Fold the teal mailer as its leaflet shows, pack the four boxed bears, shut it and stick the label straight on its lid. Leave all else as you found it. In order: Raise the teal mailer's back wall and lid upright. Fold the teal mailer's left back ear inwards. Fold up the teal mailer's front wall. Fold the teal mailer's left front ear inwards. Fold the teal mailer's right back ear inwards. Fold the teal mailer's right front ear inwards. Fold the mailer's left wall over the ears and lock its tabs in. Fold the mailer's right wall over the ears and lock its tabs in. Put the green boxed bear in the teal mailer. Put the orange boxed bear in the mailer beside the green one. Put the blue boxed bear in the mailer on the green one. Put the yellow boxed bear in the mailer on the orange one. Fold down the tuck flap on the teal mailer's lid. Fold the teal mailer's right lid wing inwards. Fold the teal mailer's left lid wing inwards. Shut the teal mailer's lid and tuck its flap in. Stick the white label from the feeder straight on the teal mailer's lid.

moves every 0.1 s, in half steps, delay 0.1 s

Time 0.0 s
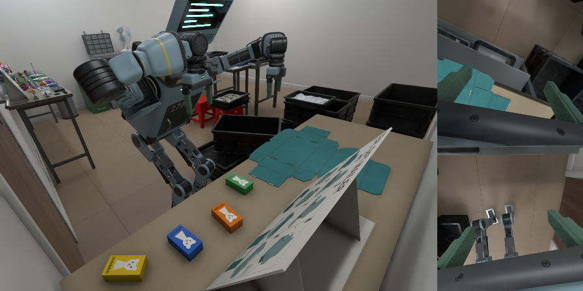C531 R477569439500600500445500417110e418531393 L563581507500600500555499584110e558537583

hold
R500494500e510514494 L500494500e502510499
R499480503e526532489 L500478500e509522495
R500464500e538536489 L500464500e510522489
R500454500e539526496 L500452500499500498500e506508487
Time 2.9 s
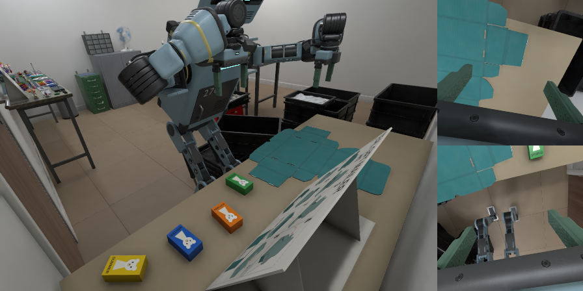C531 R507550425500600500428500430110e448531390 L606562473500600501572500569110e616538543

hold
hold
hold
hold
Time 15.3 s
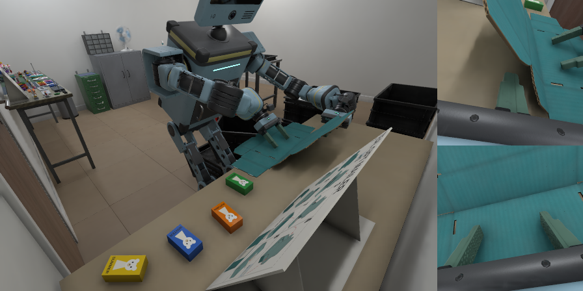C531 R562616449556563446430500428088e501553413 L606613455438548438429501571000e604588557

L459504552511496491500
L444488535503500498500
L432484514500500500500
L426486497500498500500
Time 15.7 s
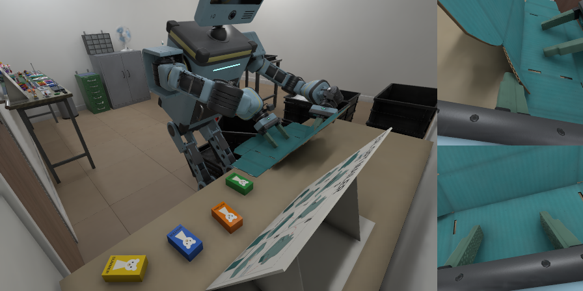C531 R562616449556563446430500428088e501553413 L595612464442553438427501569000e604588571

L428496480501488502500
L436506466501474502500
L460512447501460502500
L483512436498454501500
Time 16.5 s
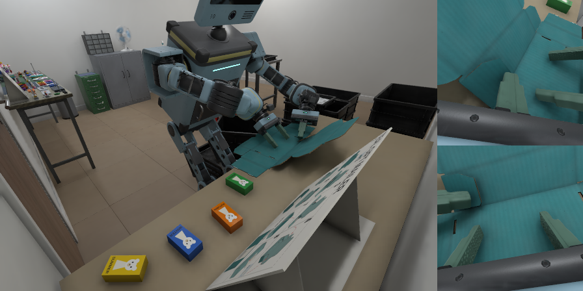C531 R562616448556563446430500428088e501553413 L582613453459553426412500548000e600593570

R501514497512500512500 L520474581500544500500
R501516495524500525500 L491478591498528501500
R498518497533500532500 L459488596
R498520497535500535500 L430494594498498501500
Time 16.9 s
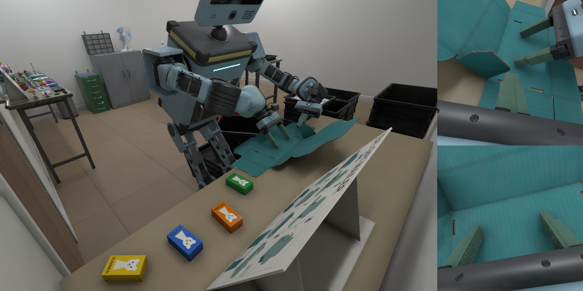C531 R562616448546577455430500428088e498551410 L581608473444553436425501566000e601587584

R498520497536502537500 L408502584495488503500
R498520497535502535500 L399510569491482508500
R498520497534502534500 L394514560487478510500
R496518498533500532500 L393516556487478510500
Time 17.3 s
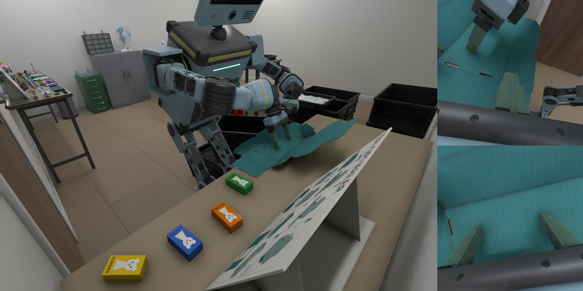C531 R563616448521596480430500428087e496550408 L556610491452545424416501554000e595577606

R496516498524500525500 L420510538489484509500
R496514498513502514500 L462502515
R499514498
hold
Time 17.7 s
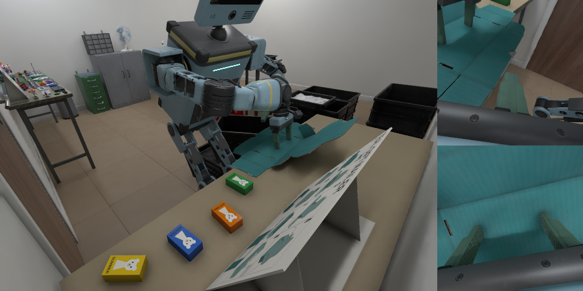C531 R562617448513598488431500428087e496550408 L548611495455540420413501549000e591575612

L500502500
hold
hold
L496512498495496503500
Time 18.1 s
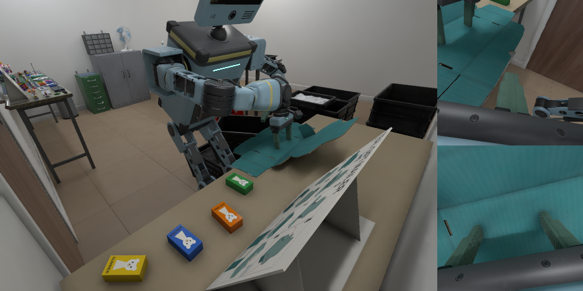C531 R562617448513598488431500428087e496550408 L548611495455540420413501550000e591575612

L489524497491492505500e486518504
L485530497490492506500
L486530496490492506500
L486530496490490506500
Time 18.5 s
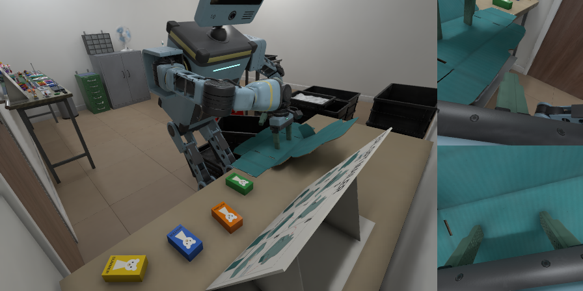C531 R562617448513598488431500428087e496551408 L545617494458532415410500544000e588579613

L487532498491490505500e501510490
L489534497491490505500e523500475
L496534493493494504500e533498465
L507538489e533500462
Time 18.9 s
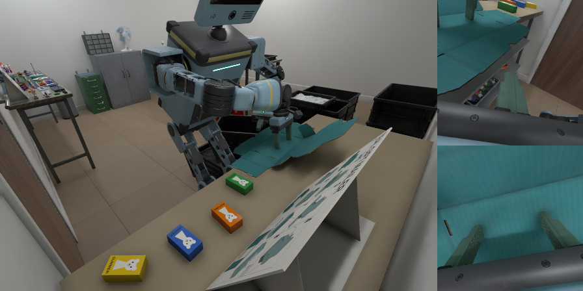C531 R562617448513598488431500428087e496550408 L543624494463525410408500538000e591581608

L524528477e531500461
L539506463e531496461
L536478467502502499500e524486477
L520450483505504497500e506484506
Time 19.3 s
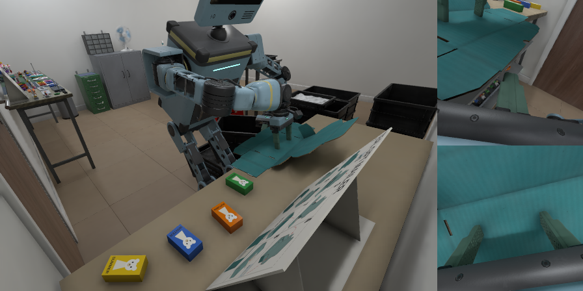C531 R562617448513598488431500428087e496550408 L549625487463525411408500539000e597580601

L511434491511508498500e493488520
L517432485516510500500e502488508
L530438473522510501500e519486484
L541454462531510505500
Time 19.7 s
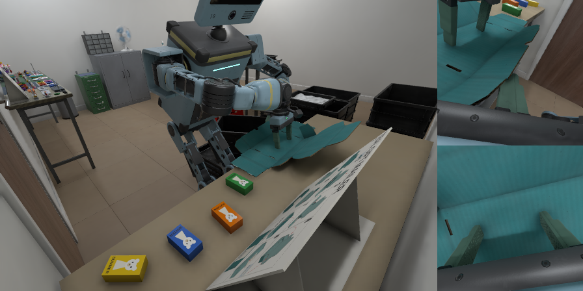C531 R563616448513598487430500428087e496550408 L553612484457536417410495544000e598576602

L545468458538512513500
L548484456544514520500
L546498457546518527500
R496514500 L541514462539516526500
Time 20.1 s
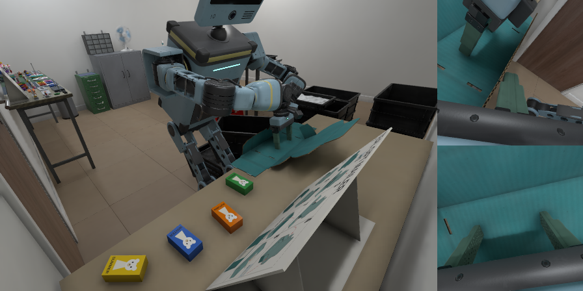C531 R563617448513598487430500429088e496550408 L562608476442552437418468548000e605579587

L533520469528512521500
L519514482513506511500
R496514500503498501500 L503504498497498499500
L480494521474486480500
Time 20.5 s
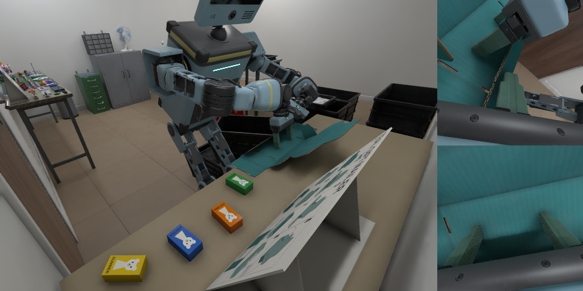C531 R563617448513598487430500429088e496550408 L566610473434553447425455548000e606582579

L461492544456478468500
L454510560448478470500
L458524559447480478500
L474518539467488487500
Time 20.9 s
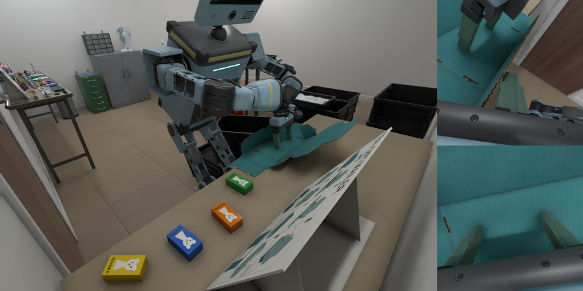C531 R563617448513598487430500429088e496550408 L557611484454540421412489546000e599575601

hold
L500502500499500498500
hold
hold
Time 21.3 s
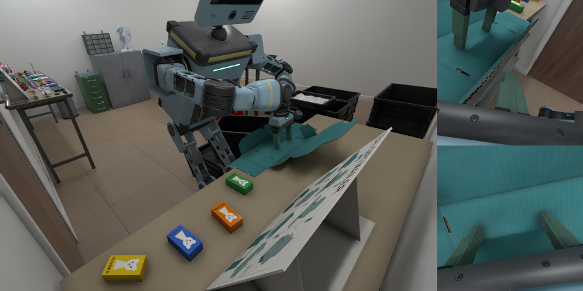C531 R563617448513598488430500428088e496550408 L556612486457537418411494545000e598574603

L512504509504510495500
L526506520508522490500
L528506523509526488500
L526506524507526489500
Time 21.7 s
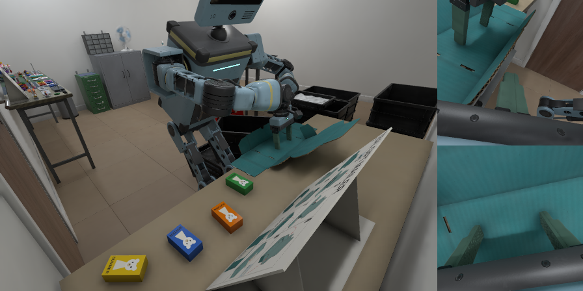C531 R563617448513598487430500428088e496550408 L560613489449544426417497555000e600570604

L529506522507526489500
L544506511507524489500
L557506494507522489500
L549496469506514494500
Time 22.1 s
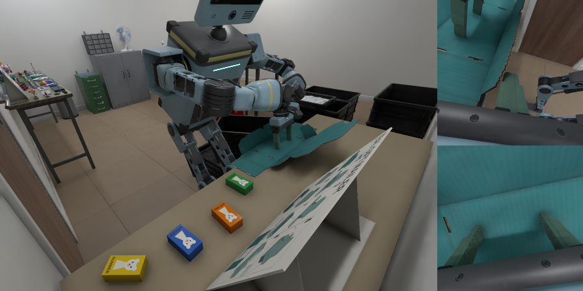C531 R563617448513598487430500428088e496550408 L569614492440552439428500570000e602570601

L531488447
L513492435500502500500
L495498429500504500500
L479504433500516500500
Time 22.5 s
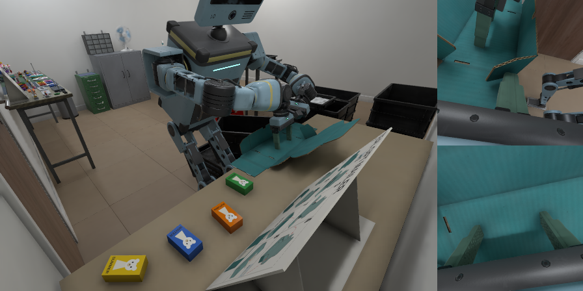C531 R563617448513598487430500428088e496550408 L572613477437553443433499574000e604579587

L465508444499528498500
L444508468499538498500
L433504488500542500500
L456502500500528500500
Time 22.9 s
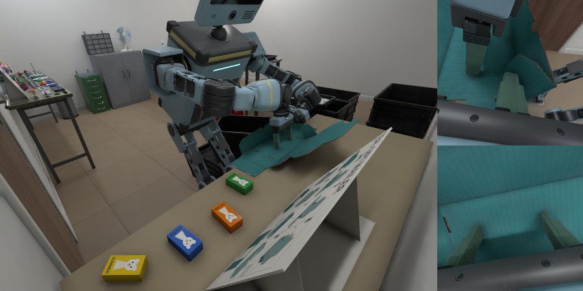C531 R563617448513598488430500428088e496550408 L562614471425553460453500588000e604587570

L491500501500506500500
L529498502500482500500
L558494508500464500500
L562486526502460499500
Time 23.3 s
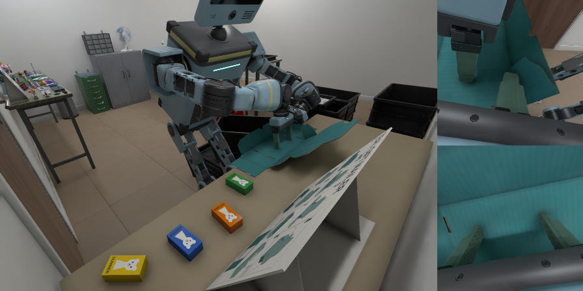C531 R563617448513598488430500428088e496550408 L566613472429553453445500583000e605585575

R495506499503502501500 L552474541503464498500
R480472486509508499500 L551462532510476489500
R461436469517516497500 L549454513516492476500
R440440449530528492500 L524456493508520454500
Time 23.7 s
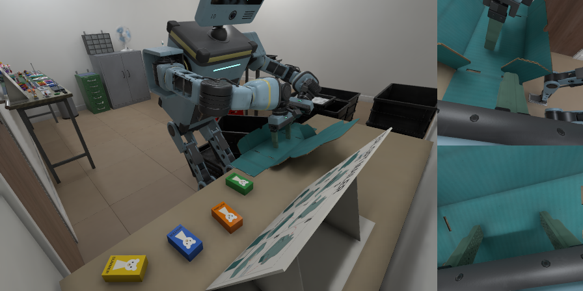C531 R558610445513599493426505433088e489548403 L578605478444562445431501572000e607575585

R421468437544542488500 L500462479497546435500
R414484432551548488500 L487466470492558428500
R415484430552550490460 L485468467493560425540
R426488430554554494460 L477480458497564432540
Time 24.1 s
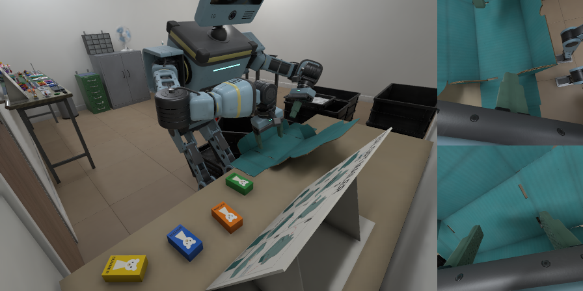C531 R540604430525595522410531468080e455552391 L577597473465585461473531591006e613571567

R439492427557562499460 L469494447505570437540
R460500428559566505460e401514505 L458506436512572442540
R478506432560568511460e435512508 L454512430516574444540
R491508433562568515464e458516508 L454524430517574446539
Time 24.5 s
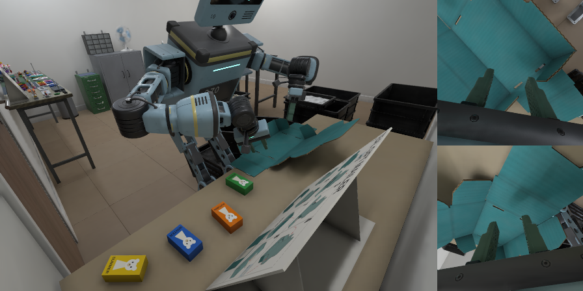C531 R531603413542578547411526537015e432556391 L567598457495598482546518587071e610565534

R500510433559564514500 L456540433515568450500
R522518427550554510500 L466574450510546466500
R548522423538538506500 L481598472504520484500
R570528426523520500500 L491590489
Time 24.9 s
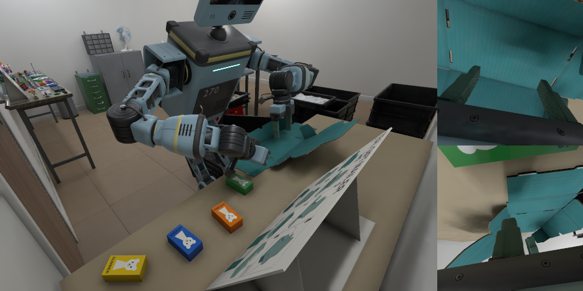C531 R535606398555563555428502570000e433562392 L561612448512599488571499570088e601566515

R577528434511506496500 L498560497
R555518459504500495500 L498532501
R521508485 L498516501
L498516501499500503500
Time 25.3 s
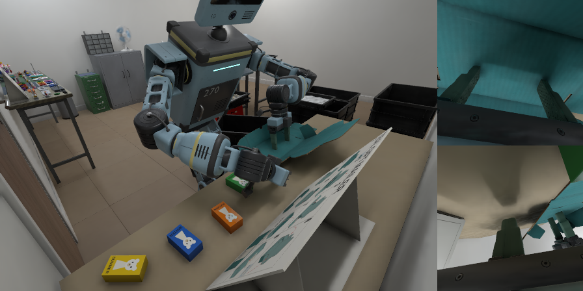C531 R547610389558558557430500571000e447567393 L561618448513598488571499570088e600568515

hold
R504502502
R519508524502500496500
R534518554508500493500
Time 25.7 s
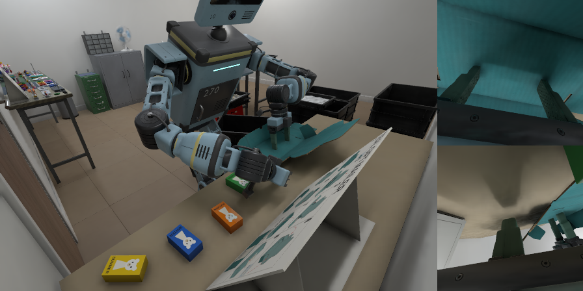C531 R548611391559557557430500571000e448568393 L561618448513598488571499570088e600569515

R519518568508500493500e489516504
R488508567504500495500
R471492561
R471480561
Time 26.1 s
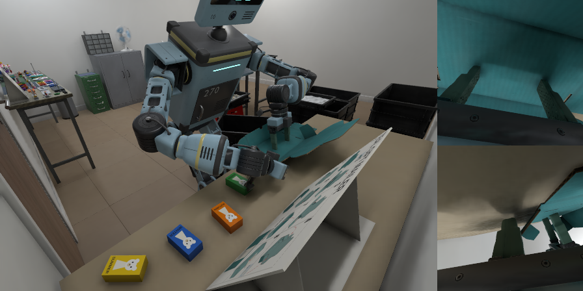C531 R547611407561553559430500572000e441569394 L561618448513598488571499570088e600569515

R486480566
R500486572500502500500
R518494570500512500500
R530500563500522500500
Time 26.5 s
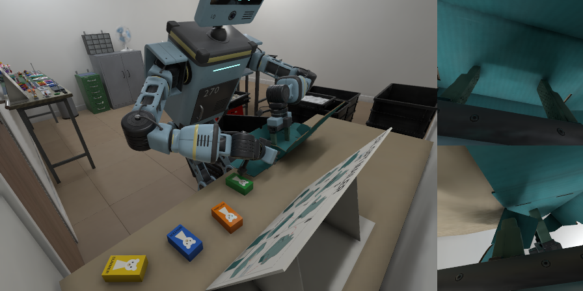C531 R548609422564554554435500576000e437568393 L561618448513598488571499570088e600569515

R538506545502528499500e516484495
R542510520502532499500e525474492
R542514505500532500500e533466490
R534510503499524498500e534468491
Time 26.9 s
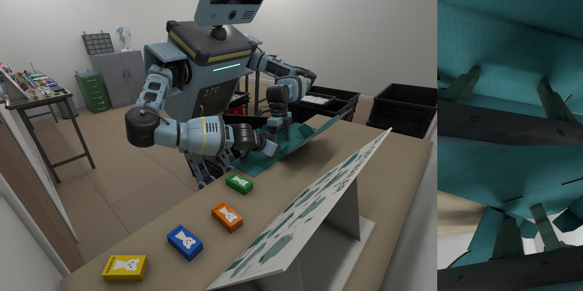C531 R557612427575554538454500589000e442562392 L561618448513598488571499570088e600568515

R519504501e519482496
R499500494501500502500
R482496485501486502500
R471490478500476500500
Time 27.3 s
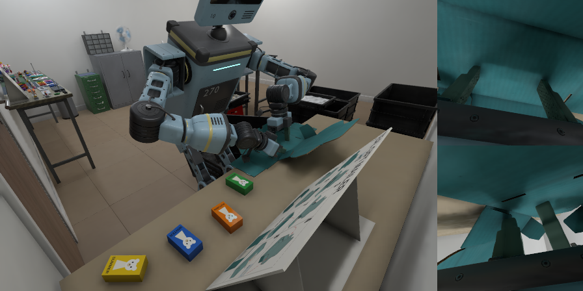C531 R556611426574554540452500588000e442561392 L561618448513598488571499570088e600568515

R468486477500474500500e470532508
R466486478501474502500
R454488476501474502500
R423486468498478501500
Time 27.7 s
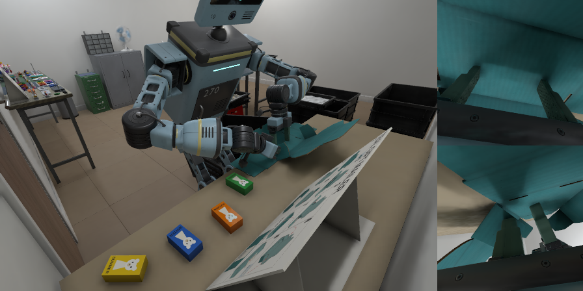C531 R547608421565554554436500577000e436566393 L561618448513598488571499570088e600569515

R394488469496484505500
R377490484495492507500
R378496509494496506500
R384508540
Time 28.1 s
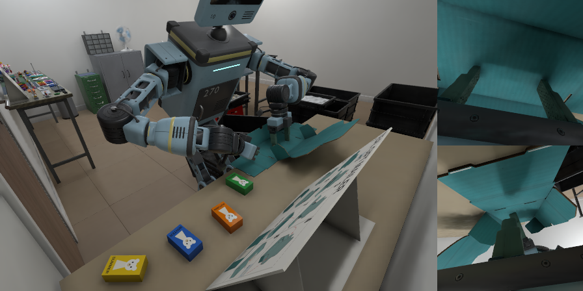C531 R519606420558559556430501571000e415560396 L561618448513598488571499570088e600569515

R395516566499500503500
R403522584
R437524583502500499500
R500524567506498494500
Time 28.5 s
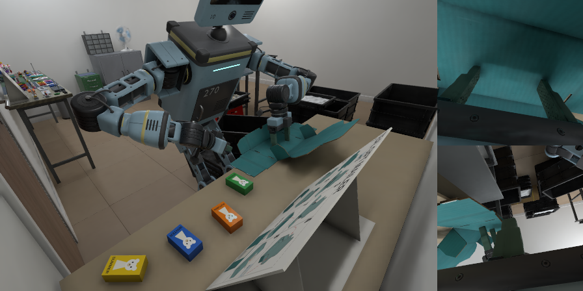C531 R502610435559559556430501572000e397554404 L561618448513598488571499570088e600569515

R551520540509498492500e545534478
R568512504509500495500e558532473
R568500481
R565490476
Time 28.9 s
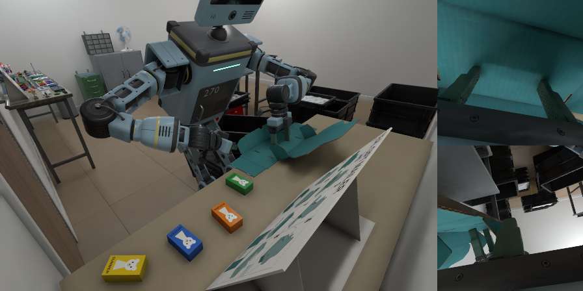C531 R515612439560553559430500571000e408561399 L561618448513598488571499570088e600569515

R567486479
R571492491
R573498506500494500500
R565506524500480500500
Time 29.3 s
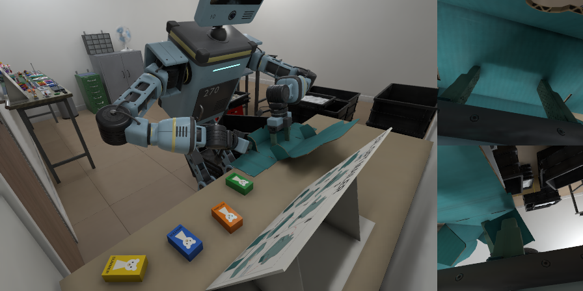C531 R529610437559553561428499570000e422565395 L561618448513598488571499570088e600569515

R551510540499468498500
R527508558500458500500
R509504559500460500500
R501502534500478500500e534502499
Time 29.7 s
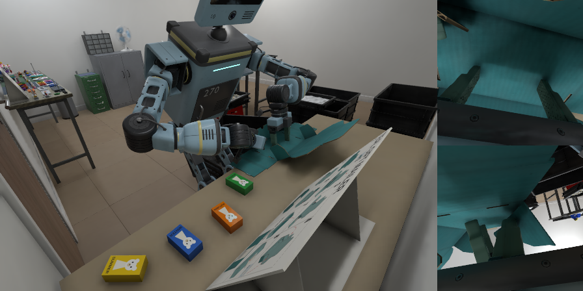C531 R536612448540553575412500547000e439571394 L561618448513598488571499570088e600569515

R494498494500504500500
R480490447500536500500
R470476413497552502500
R472458410487542510500
